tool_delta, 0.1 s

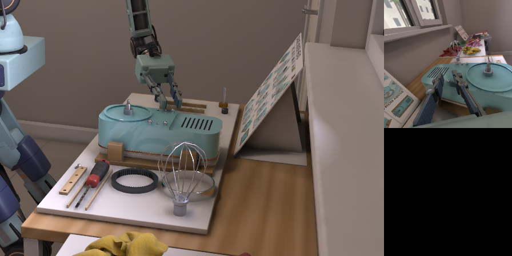R -26 497 1504, 32 27 -91, -94 -1 -33, 28. Base. Camera 1366, 2 35 93, 100 -6 0

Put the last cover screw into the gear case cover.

R514515498484492507501 B500500500
